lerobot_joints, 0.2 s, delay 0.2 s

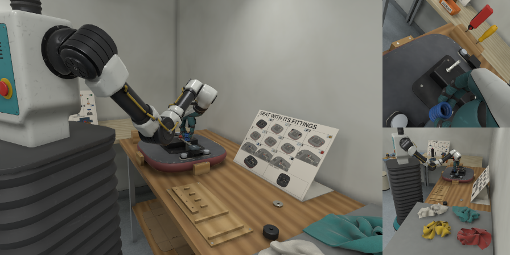R joints 40 5 80 39 -101 -56, 567 -167 147, 0 0 -100, 39 92 0, 19, tips 15 30 124, 24 65 125, 6 64 125, -10 43 56, -22 42 51. Torso joints 399. Base. Camera -411 -654 473, 87 42 -26, 44 -90 2
{"j1.pos": 39.7, "j2.pos": 4.8, "j3.pos": 79.9, "j4.pos": 39.1, "j5.pos": -101.1, "j6.pos": -55.7, "grip.pos": 20, "thumb_x.pos": 15.1, "thumb_y.pos": 30.2, "thumb_z.pos": 123.8, "index_x.pos": 23.8, "index_y.pos": 65.0, "index_z.pos": 125.4, "middle_x.pos": 6.2, "middle_y.pos": 64.1, "middle_z.pos": 124.8, "ring_x.pos": -10.4, "ring_y.pos": 42.5, "ring_z.pos": 56.0, "little_x.pos": -22.0, "little_y.pos": 42.1, "little_z.pos": 51.1, "t1.pos": 398.7, "forward.pos": 0.0, "left.pos": 0.0, "turn_left.pos": 0.0}

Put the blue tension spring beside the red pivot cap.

{"j1.pos": 50.3, "j2.pos": -5.9, "j3.pos": 65.0, "j4.pos": 28.9, "j5.pos": -95.5, "j6.pos": -55.5, "grip.pos": 4, "thumb_x.pos": 16.2, "thumb_y.pos": 46.5, "thumb_z.pos": 119.0, "index_x.pos": 22.0, "index_y.pos": 54.9, "index_z.pos": 122.2, "middle_x.pos": 6.2, "middle_y.pos": 57.6, "middle_z.pos": 121.7, "ring_x.pos": -10.6, "ring_y.pos": 42.7, "ring_z.pos": 55.6, "little_x.pos": -21.6, "little_y.pos": 42.2, "little_z.pos": 51.2, "t1.pos": 398.7, "forward.pos": 0.1, "left.pos": 0.0, "turn_left.pos": 0.0}
